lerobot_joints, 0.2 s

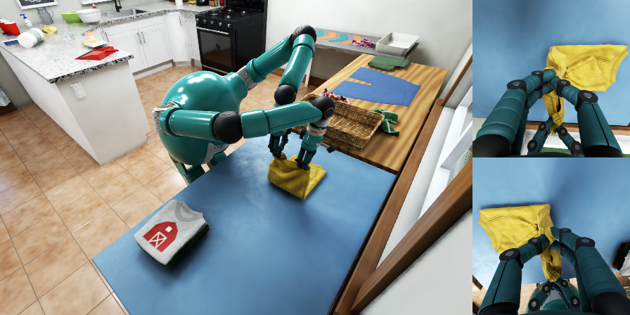R joints 131 30 -84 64 -73 97 -28, 552 19 967, -3 -9 -100, 1 -100 9, 0, tips 0 -11 145, 12 3 147, -12 4 146. L joints 156 49 -113 110 -54 60 160, 432 18 966, 4 -8 -100, 7 99 -8, 0, tips 0 6 146, 12 -2 146, -12 -4 147. Torso joints 387. Base. Camera 804 -608 1574, -52 54 -66, 74 68 -3
{"right_j1.pos": 131.2, "right_j2.pos": 29.9, "right_j3.pos": -84.5, "right_j4.pos": 64.3, "right_j5.pos": -72.9, "right_j6.pos": 96.7, "right_j7.pos": -28.3, "right_grip.pos": 0, "right_thumb_x.pos": 0.0, "right_thumb_y.pos": -11.0, "right_thumb_z.pos": 145.2, "right_index_x.pos": 11.5, "right_index_y.pos": 2.8, "right_index_z.pos": 147.0, "right_middle_x.pos": -11.5, "right_middle_y.pos": 3.9, "right_middle_z.pos": 146.4, "left_j1.pos": 156.1, "left_j2.pos": 49.2, "left_j3.pos": -113.5, "left_j4.pos": 109.9, "left_j5.pos": -54.1, "left_j6.pos": 60.0, "left_j7.pos": 160.3, "left_grip.pos": 0, "left_thumb_x.pos": 0.0, "left_thumb_y.pos": 5.7, "left_thumb_z.pos": 145.8, "left_index_x.pos": 11.5, "left_index_y.pos": -1.9, "left_index_z.pos": 145.9, "left_middle_x.pos": -11.5, "left_middle_y.pos": -4.0, "left_middle_z.pos": 147.2, "t1.pos": 387.1, "forward.pos": 0.0, "left.pos": 0.0, "turn_left.pos": 0.0}

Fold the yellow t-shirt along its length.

{"right_j1.pos": 131.1, "right_j2.pos": 30.2, "right_j3.pos": -84.5, "right_j4.pos": 64.5, "right_j5.pos": -72.9, "right_j6.pos": 96.7, "right_j7.pos": -28.3, "right_grip.pos": 0, "right_thumb_x.pos": 0.0, "right_thumb_y.pos": 13.5, "right_thumb_z.pos": 131.5, "right_index_x.pos": 11.5, "right_index_y.pos": -17.6, "right_index_z.pos": 135.5, "right_middle_x.pos": -11.5, "right_middle_y.pos": -15.1, "right_middle_z.pos": 136.2, "left_j1.pos": 156.0, "left_j2.pos": 48.9, "left_j3.pos": -113.4, "left_j4.pos": 109.7, "left_j5.pos": -54.1, "left_j6.pos": 59.9, "left_j7.pos": 160.4, "left_grip.pos": 0, "left_thumb_x.pos": 0.0, "left_thumb_y.pos": -20.0, "left_thumb_z.pos": 129.8, "left_index_x.pos": 11.5, "left_index_y.pos": 15.8, "left_index_z.pos": 136.1, "left_middle_x.pos": -11.5, "left_middle_y.pos": 17.7, "left_middle_z.pos": 135.1, "t1.pos": 387.1, "forward.pos": -0.4, "left.pos": 1.2, "turn_left.pos": 0.0}
